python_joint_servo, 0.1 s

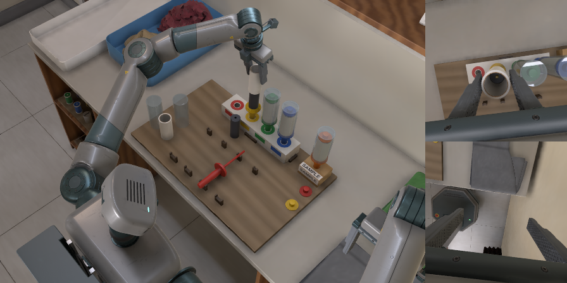R joints 5 133 23 92 -42 109 -162, 379 -468 477, 0 0 -100, 0 -100 0, 128. L joints 111 29 -89 68 -85 97 -140, 754 231 288, 21 0 -98, 1 -100 0, 53. Torso joints 583. Base. Camera -145 -535 1461, 41 45 -80, 74 -67 0
right.servo_j([0.087, 2.329, 0.393, 1.608, -0.737, 1.908, -2.829])
right.gripper.move(0.128)
left.servo_j([1.938, 0.508, -1.561, 1.194, -1.479, 1.697, -2.442])
left.gripper.move(0.053)
torso.move(0.583)
base.move(0.000, 0.000, 0.000)

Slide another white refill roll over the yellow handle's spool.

right.servo_j([0.088, 2.328, 0.393, 1.608, -0.737, 1.909, -2.829])
left.servo_j([1.951, 0.497, -1.557, 1.169, -1.475, 1.711, -2.456])
left.gripper.move(0.060)
